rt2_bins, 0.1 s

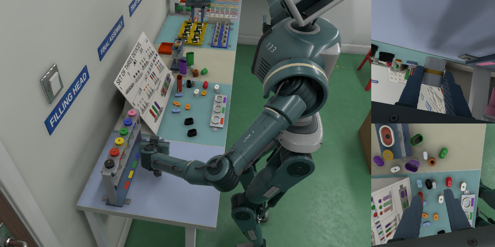R 419 -419 318, 0 -1 -100, -99 -17 1, 32. L 499 131 44, 9 -86 -51, 99 10 0, 28. Base. Camera 244 996 991, 12 -72 -69, -99 -16 0

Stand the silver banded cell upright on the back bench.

0 128 128 128 128 128 128 181 128 128 128 128 128 128 205 128 128 128
